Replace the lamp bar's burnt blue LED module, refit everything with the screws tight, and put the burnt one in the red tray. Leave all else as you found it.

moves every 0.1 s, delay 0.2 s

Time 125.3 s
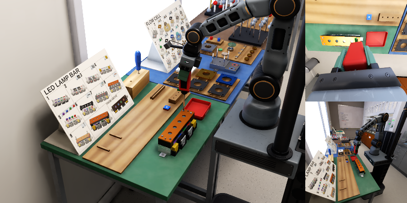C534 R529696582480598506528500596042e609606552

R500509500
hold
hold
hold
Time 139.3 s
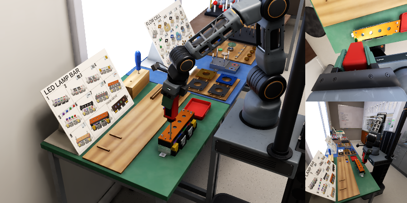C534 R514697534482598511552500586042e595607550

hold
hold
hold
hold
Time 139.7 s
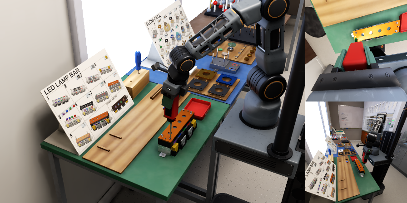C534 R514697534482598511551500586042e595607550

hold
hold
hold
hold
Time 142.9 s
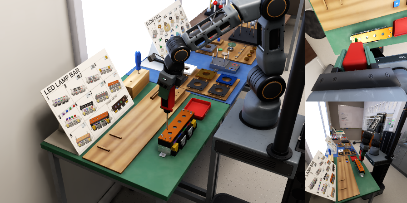C534 R510691545482598511551500586042e596607551

R481496548
R481497549
R481498549
R481498549
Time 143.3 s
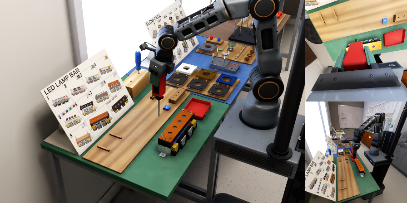C534 R501690565482598510551500586042e590608554

R481498549
R481499549
R481500549
R481501549
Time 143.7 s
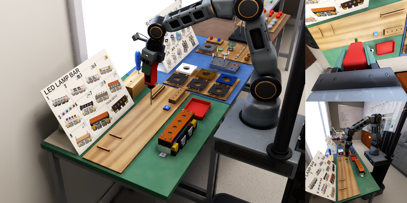C534 R493690586482598510551500586042e581610559

R480501549
R481501549
R480502549
R480503549
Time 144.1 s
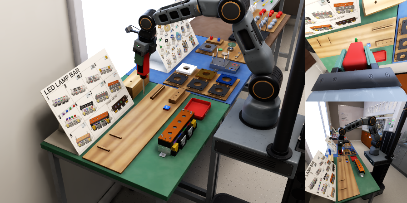C534 R484691607482598510551500586042e570616568

R480503549
R481504549501501500500
R481504548
R481505545
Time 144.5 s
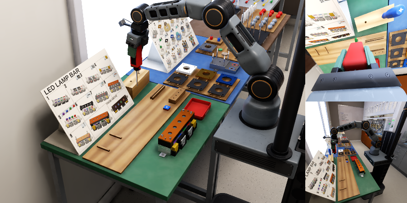C534 R476692627482598510551500586042e559627579

R485505537
R489506527
R494503513
R498500504500500500500
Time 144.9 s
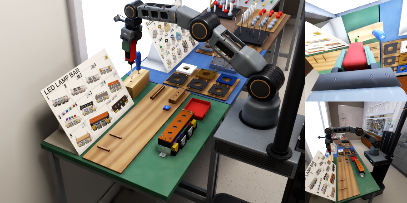C534 R469695645483598511552500585042e549645591

hold
hold
R501505498
R501510496
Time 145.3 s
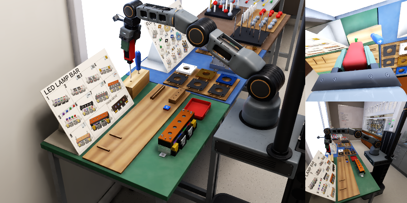C534 R468696647483598511552500585042e547652593

R501514497
R500514499
R501519500
R501523500
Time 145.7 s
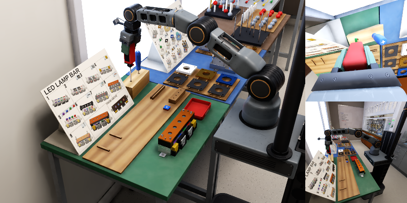C534 R468701646482598511552500585042e548650593

R500524500
R500522500
R501517499
R501513499500500500522
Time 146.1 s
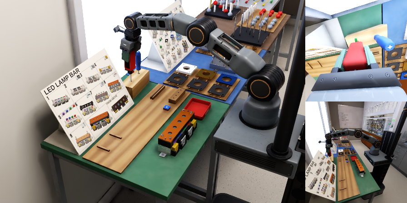C534 R468711646483598511552500585042e547651593

hold
R500501500
hold
R500501500
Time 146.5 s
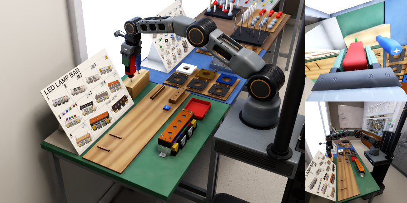C534 R468715646482598511552500585052e547652593

hold
hold
hold
R507490495501500502500
R515479490502500503500
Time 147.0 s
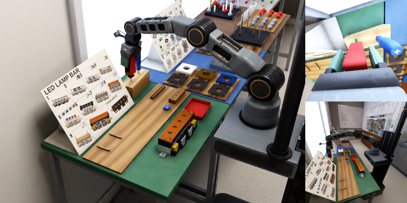C534 R468715646483598511552500585064e547652593

R522469486502500504500
R524469484502501504500
R526473477501505502500
R527479469500510500511
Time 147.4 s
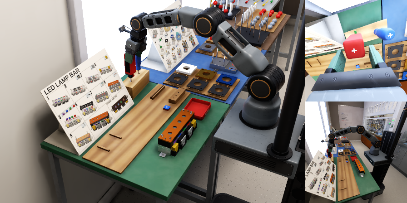C534 R475706642478597513552500585064e553639589

R527487463499515498500
R527493461498518497500
R526497461497519497500
R525499461497519497500
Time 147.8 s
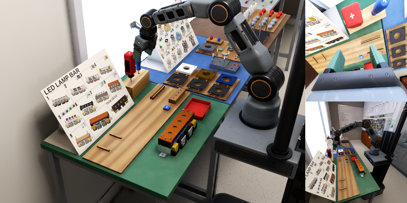C534 R486698629480597517566500575073e564623579

R524502461497518497500
R523504462497518497500
R522506462496519498500
R521508463496519498500
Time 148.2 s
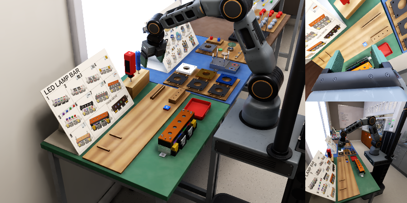C534 R497698613488598518583500555075e573615570

R520511464496519498500
R518513465496518498500
R518515465496518499500
R517516466496518499500
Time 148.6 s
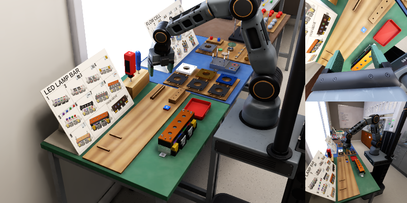C534 R506702597495599515595500530075e579612564

R516519467496518500500
R515521467496518500500
R514523468496518500500
R513525468496518500500
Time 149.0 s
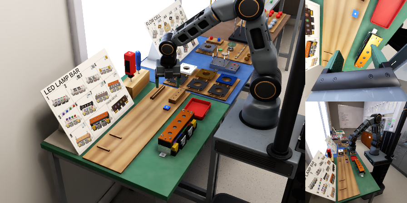C534 R514709583499599511600500504075e582610560

R512528469496518500500
R511529470496518501500
R510531471496518501500
R509532472497518501500
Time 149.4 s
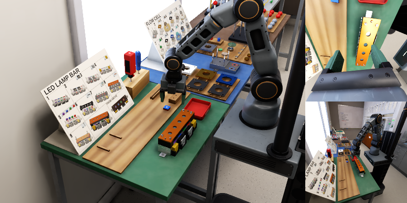C534 R519720570502600505597499478075e580610557

R506527477497515501500
R504521484498510501500
R503511492499505501500
hold
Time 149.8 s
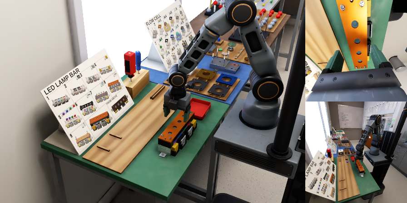C534 R523733559501600501589499455075e573613555

R500500500
hold
R499502500
R499512500499500501500
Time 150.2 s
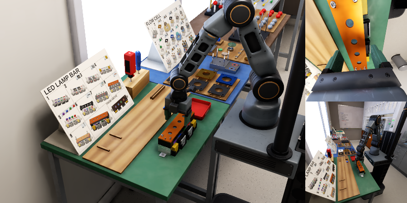C534 R523735558501600500588500453075e571614555

R499522501
R500526501499500500500
R500523500
R500514500
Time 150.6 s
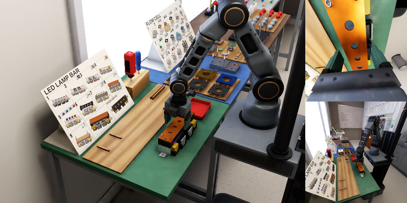C534 R523741558500600499588500453075e567616555

hold
hold
R501500500500500500460
R500500500500500500460
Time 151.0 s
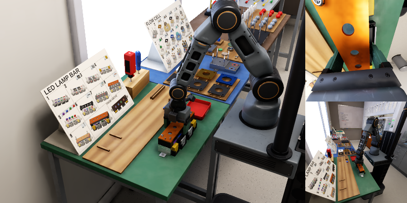C534 R523746558500600499588500453075e562620556

R500500500500500500460
hold
R500500500500500500460
R500500500500500500460
R500500500500500500460
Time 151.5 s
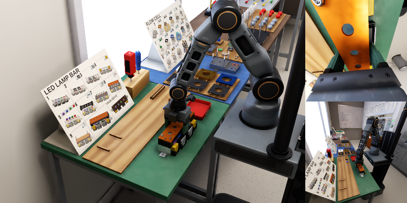C534 R523746558500600499588500453063e562619556

R500500500500500500490
R500500500500500500490
R500500500500500500490
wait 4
R500489501
R500479501
R500472500
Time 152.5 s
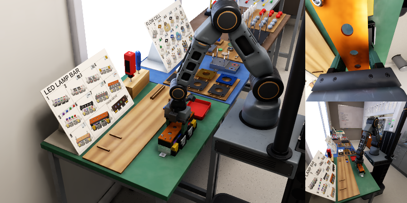C534 R523746558500600499588500453056e562619556

R499472500
R492475503
R484482507
R471490512
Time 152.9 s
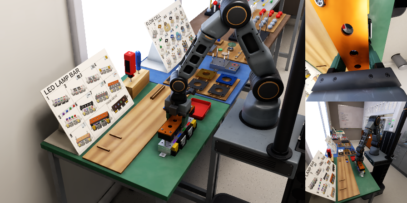C534 R523736558500600499588500453056e570614555

R460497516
R454499518
R456501518500500501500
R464510515
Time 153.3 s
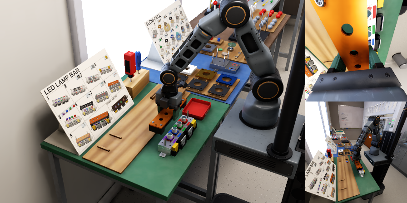C534 R512731562500600499588499453056e567616557

R474521510
R485528505
R495529502
R500526500
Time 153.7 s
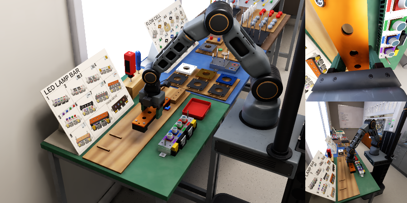C534 R496736568500600499588499453056e555625560

R501521500
R501512500
hold
hold
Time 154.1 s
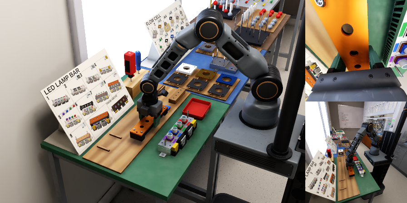C534 R495748569500600499588500453056e549631561

hold
hold
R500504499
R500509499
R500511500
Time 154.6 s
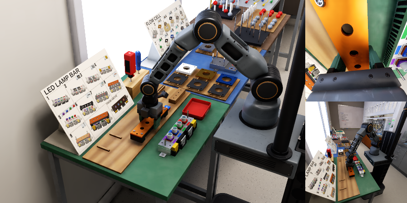C534 R495749569499600499588500453056e548632561

R500509500500500500519
R500504500
hold
hold
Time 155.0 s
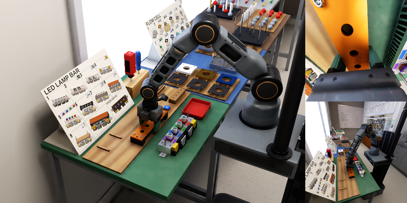C534 R495753568500600499588500453056e546634562

hold
hold
hold
hold
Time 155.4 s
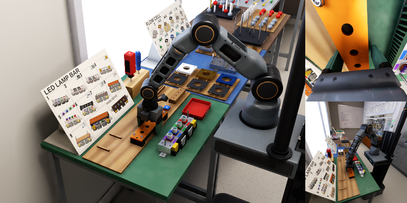C534 R495753568499600499588500453075e546635562

R500486500
R501471500
R505464498
R512469494
R523478485
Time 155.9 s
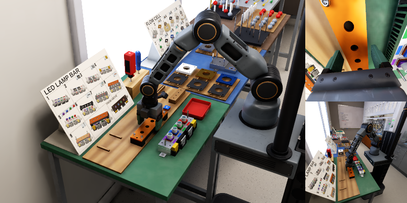C534 R495748568499600499588500453075e549631561

R535488478500500499460
R543495474500500499460
R543500474500500499460
R536503478
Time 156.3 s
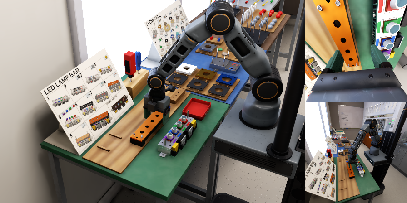C534 R504738563500600499588500453075e559622558

R525503484500500500464
R513502492
hold
hold
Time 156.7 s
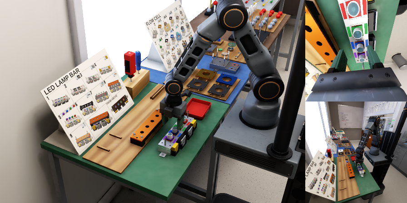C534 R519738554500600500588500453051e566617554

hold
R500500500
hold
hold
R501507499
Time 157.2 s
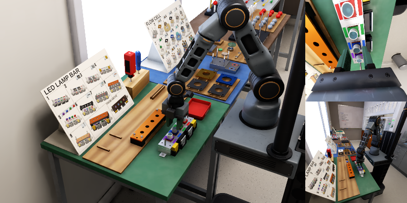C534 R520738553500600499588500453033e567616553

R501515499
R500519499
R499519500
R500512500
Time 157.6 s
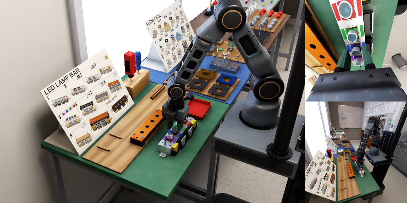C534 R521742553500600499588500453033e564618553

hold
hold
R501500500500500500467
R500500500
